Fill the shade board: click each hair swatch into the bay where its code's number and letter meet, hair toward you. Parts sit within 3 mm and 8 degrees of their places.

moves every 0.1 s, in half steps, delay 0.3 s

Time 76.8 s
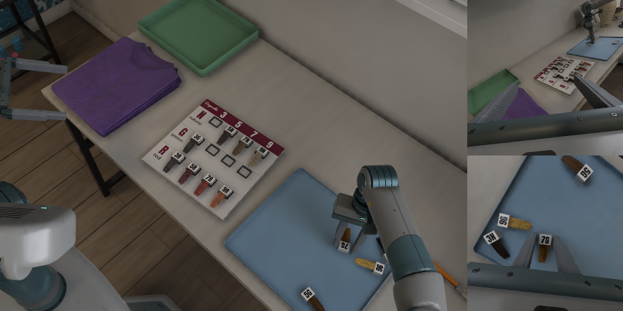C557 R579769356494598482405500532039e583691284 L399709436592534518514514402128e313758385

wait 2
R500480497
R498462499500502500500
R495448504500508500500
R486444510500518500500e496468512
R471448521500534500500
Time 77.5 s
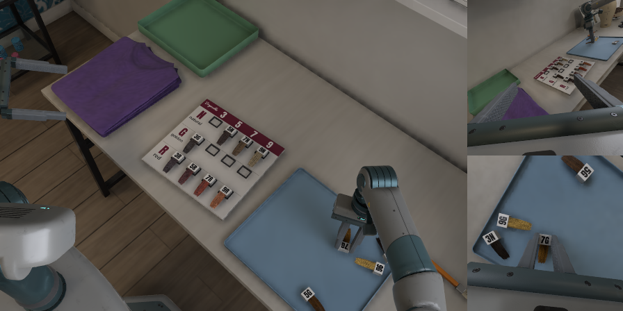C557 R579769356494598481405500532027e583691284 L399709436592534518514514402128e313758385

R457454534500552500500
R440464548500574500500
R427474559500592500500
R417484567502604501500
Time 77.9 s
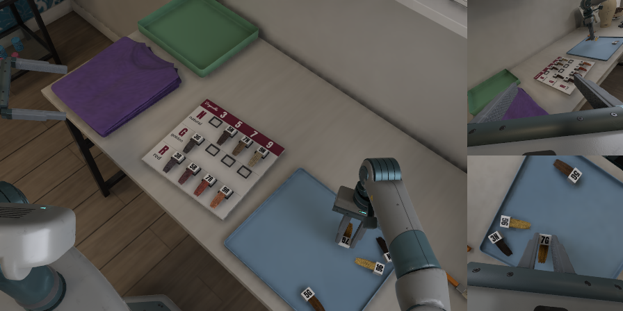C557 R577761357492598482408500540027e583687285 L399709436592534518514514402128e313758385

R413492569502608501500e489492536
R412496570502610501500
R412498570502610501500
R413498573502612501500
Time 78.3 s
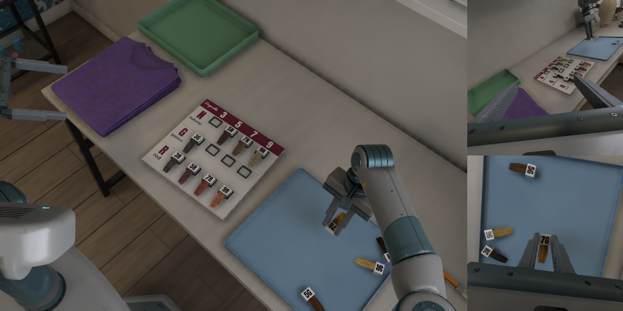C557 R567756366486598487433501575027e581685290 L399709436592534518514514402128e313758385

R413498573502612501500
R413498573502612501500
R414498571502612501500e479482551
R414498571502612501500e476474552
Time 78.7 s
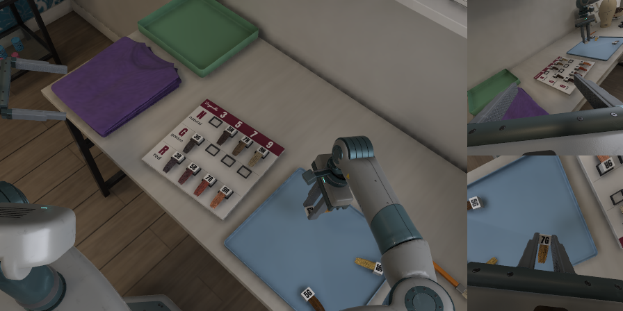C557 R552756379482598498493500600027e579683297 L399709436592534518514514402128e313758385

R415496570502612501500
R416498571502612501500
R416496571502612501500
R416498571502612501500
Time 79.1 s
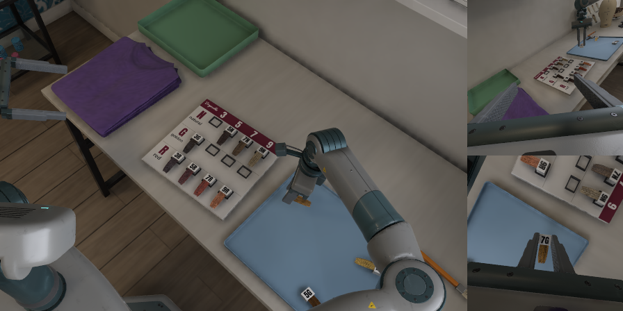C557 R539756390484598509550500587027e576680305 L399709436592534518514514402128e313758385

R416498571502612501500
R415500570502612501500
R415502570502612501500e420472605
R415504570503612500500e407472609
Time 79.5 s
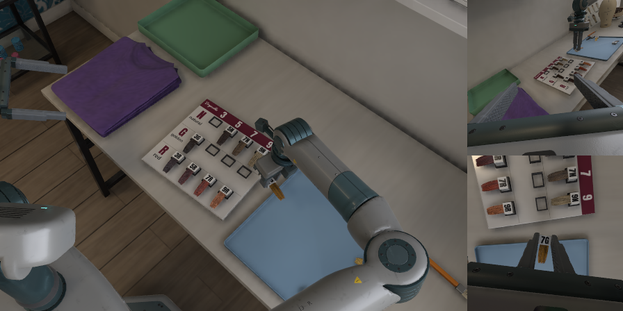C557 R528756400490598516586500551027e571677314 L399709436592534518514514402128e313758385

R418508569501610498500e400480608
R424514559501600498500e403490598
R435518552503586500500
R452522537503566500500
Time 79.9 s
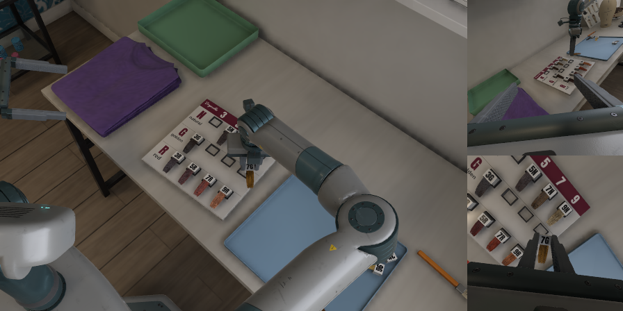C557 R515757412501598518600500494027e560672329 L399709436592534518514514402128e313758385

R467522526503546500500
R481516513502528501500
R489508505500514500500
hold
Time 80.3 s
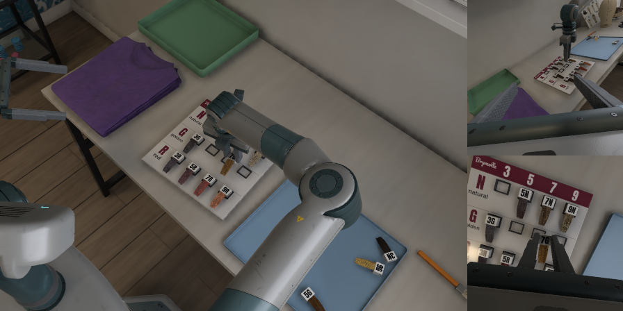C557 R504760421510598516584500445027e545672345 L399709436592534518514513402128e313758385

R498500499
hold
hold
R501506498
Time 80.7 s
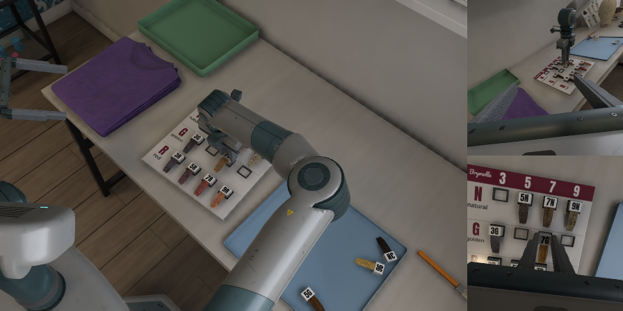C557 R502762423512598515579500438027e543672346 L399709436592534518514514402128e313758385

R501514496503500500500
R501520496
R501522496
R501522498
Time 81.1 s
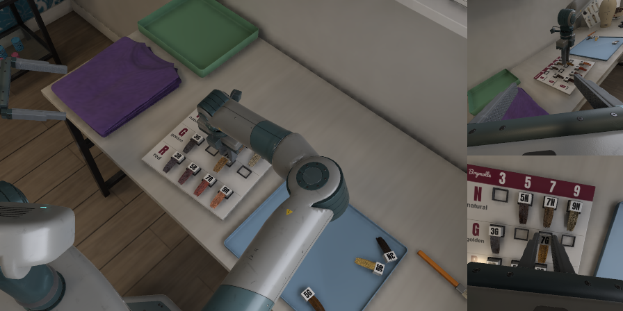C557 R502763423512598515578500438027e543673347 L399709436592534518514514402128e313758385

R501522498
R500524497
R500524497
R500526497
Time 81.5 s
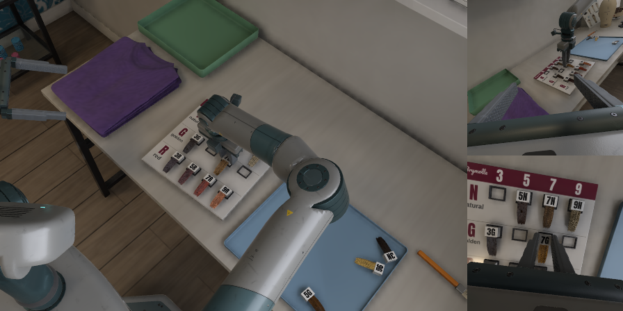C557 R502766423512598516578500438027e543674347 L399709436592534518514514402128e313758385

R500522497
R500510497
R500496497
R500494497
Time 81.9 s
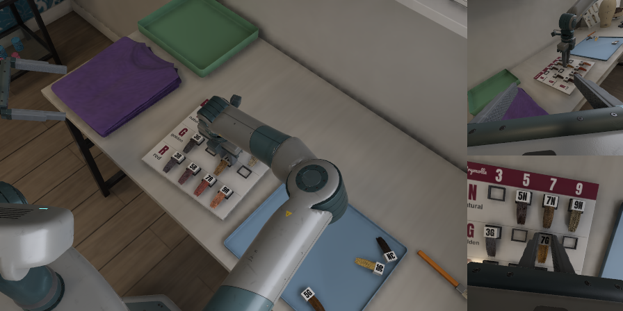C557 R502766423513598516578500438027e543675347 L399709435592534518514514402128e313758385

hold
R500492497
hold
hold
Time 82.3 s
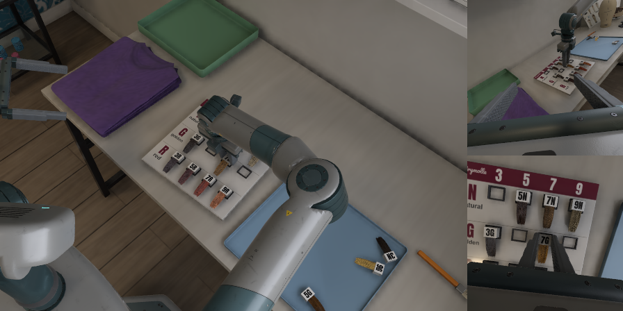C557 R503766423512598516578500438027e543675347 L399710436592534518514513402128e313758385

R500494497500500500515
R500496497
R501496496
R500494497
R500480497
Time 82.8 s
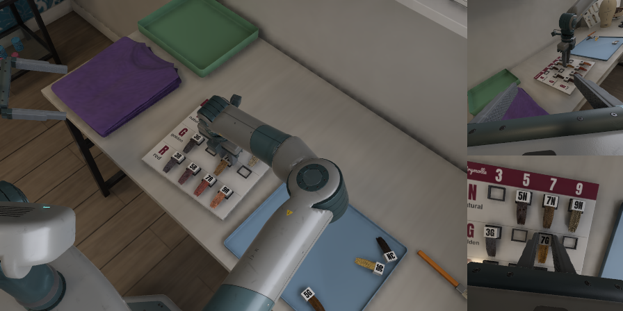C557 R502766423512598516578500438042e543675347 L399709436592534518514514402128e313758385

R501466496
R506456485500496500500
R515454471503490500500
R527458448504480498500
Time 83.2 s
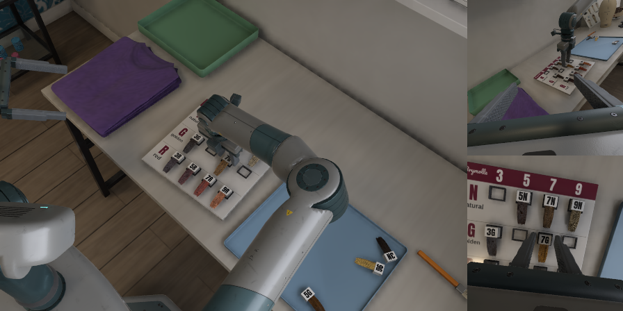C557 R502765423512598516578500438042e543675347 L399709436592534518514514402128e313758385

R540462421505470496500e567462428
R557470391508456496500e592464396
R569476365508446496500e611472365
R579486348509440497500e619486339
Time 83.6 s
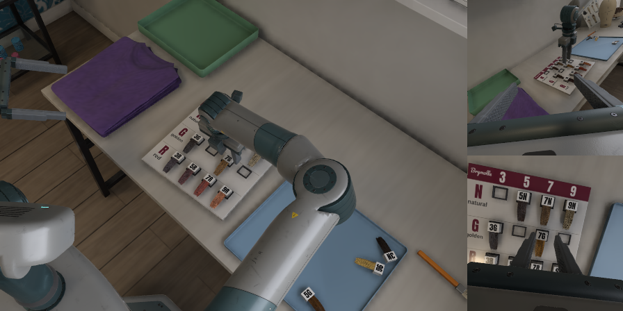C557 R505758418512598518582500443042e549669340 L399709436592534518514513402128e313758385

R582492340509436497500e619498319
R582496337511436498500e611510302
R580496336511434498500e600520287
R581498335510434500500e585528269
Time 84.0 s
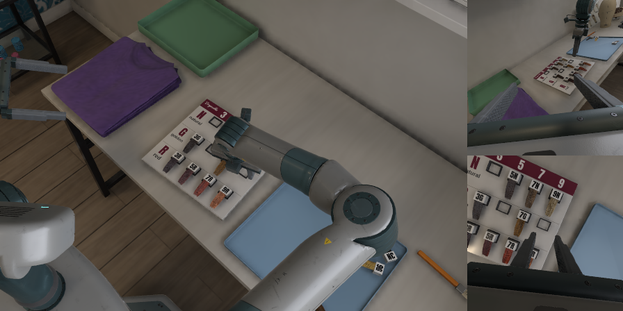C557 R514755402509597524593500463042e562665324 L399709436592534518514514402128e313758385

R581500335512434501500e565536256
R581502335510436502500
R580504336510436502500
R579508338510436502500
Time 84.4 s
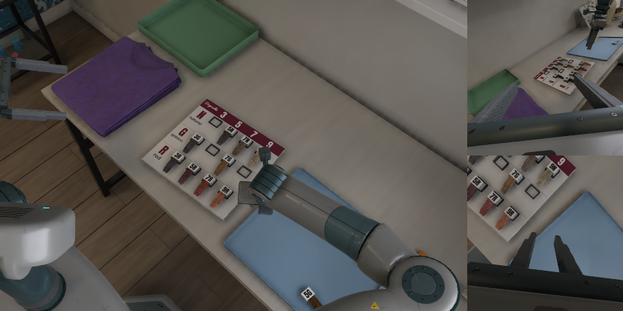C557 R526754377501595532600500497042e578667292 L399709436592534518514514402128e313758385

R575514343511436505500
R569520355510442507500
R561526374508450506500e461552339
R549530402505462503500e467538387
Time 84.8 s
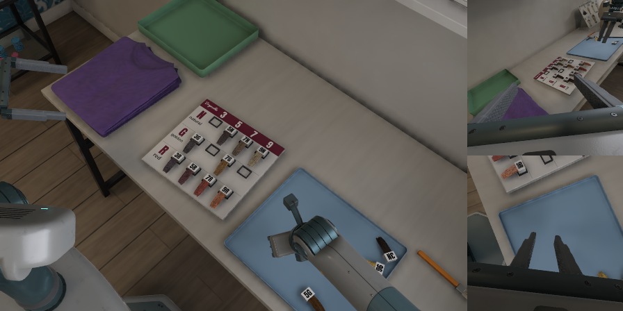C557 R538755352488592536595500531042e583675253 L399709436592534518514514402128e313758385

R535534429503472502500
R520526458502482501500
R509516477
hold
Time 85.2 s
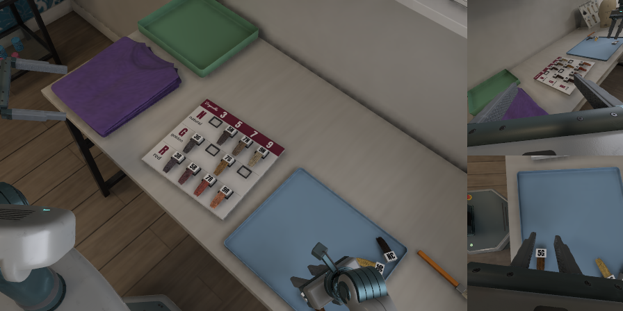C557 R549759330475590536582500558042e576685222 L399709436592534518514514402128e313758385

hold
hold
hold
R500518497
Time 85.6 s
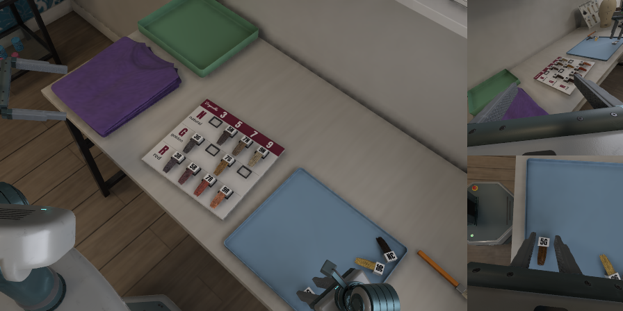C557 R551762327472590535578500563042e575687220 L399709436592534518514514402128e313758385

R500536497
R500542497
R500534497
hold
R500508497498500499460
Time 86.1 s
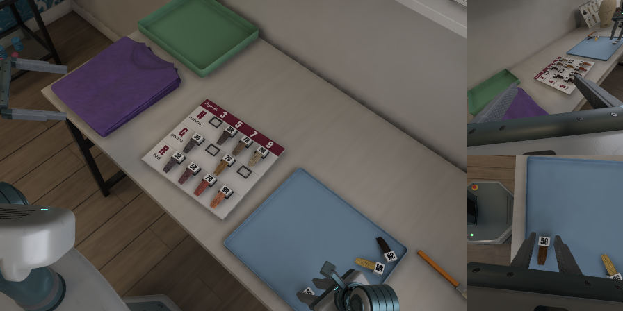C557 R551764326472590534578500563042e576687220 L399709436592534518514514402128e313758385

R500502497498500499460
R498500499500500500473
hold
hold
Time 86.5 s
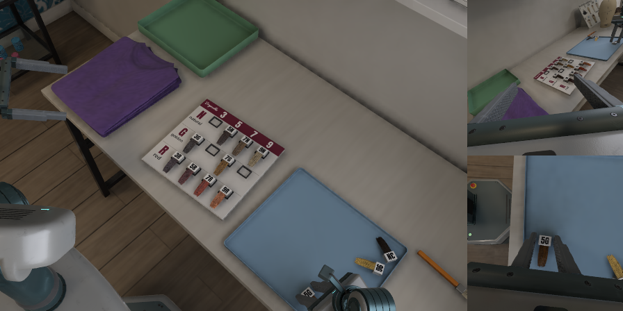C557 R551768326472590534578500563027e576689221 L399709436592534518514514402128e313758385

hold
R500480500
R499462502
R493446510501504498500
R484444523500508500500
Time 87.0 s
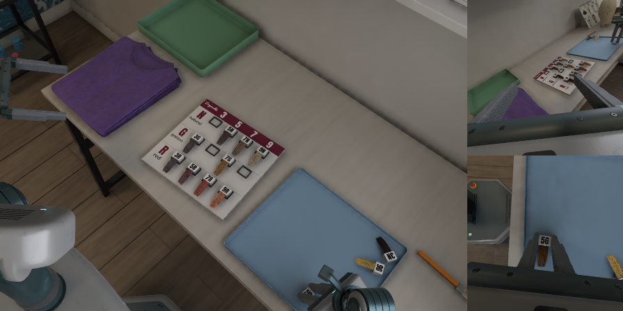C557 R551768326472590534578500563027e576689221 L399709436592534518514514402128e313758385

R468448549500518500500
R456456574500528500500e524458578
R437464607500538500500e534448619
R424474630500548500500
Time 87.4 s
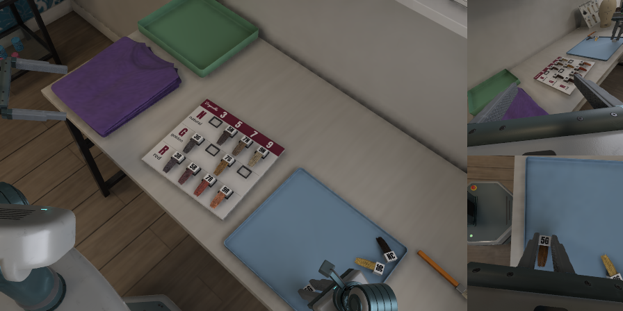C557 R550762328473590535579500561027e576687221 L399709436592534518514514402128e313758385

R413484646500552500500
R408490653503556500500
R406494656503558500500e504462732
R406496656504558501500e483474742
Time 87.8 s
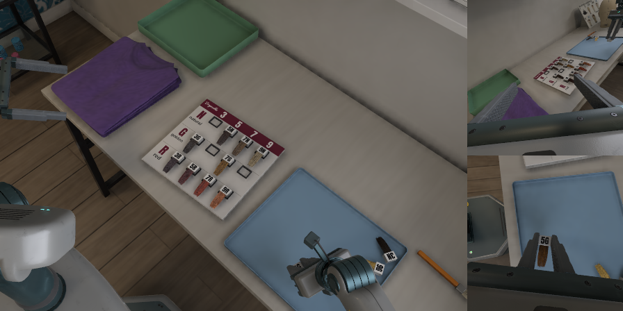C557 R543756342480590538588500547027e581680236 L399709436592534518514514402128e313758385

R406496659504558501500e462478744
R406498659504558501500e441488742
R405498658504560501500e420494737
R406498656503560500500e404500726
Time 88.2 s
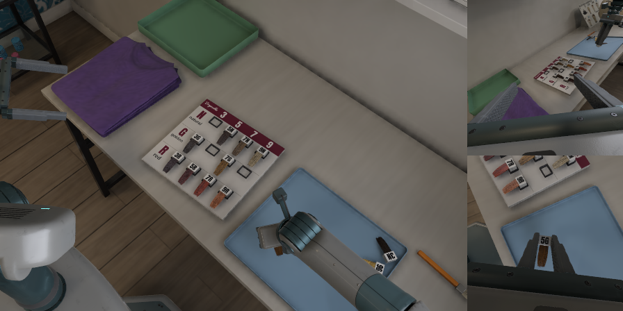C557 R529756365492591542598500519027e583674271 L399709436592534518514514402128e313758385

R407498655503560500500e390504711
R407500655503558500500e376510696
R409504656503558500500e359514685
R409510651503558500500e352520667
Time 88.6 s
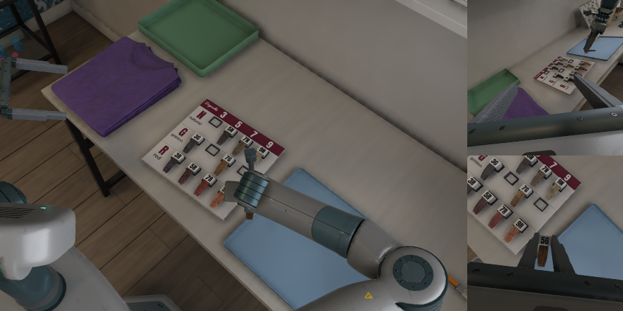C557 R515756390505590543599500488027e573672307 L399709436592534518514514402128e313758385

R418514635503552500500
R429518616503546500500
R448520588503534500500
R465522561503524500500
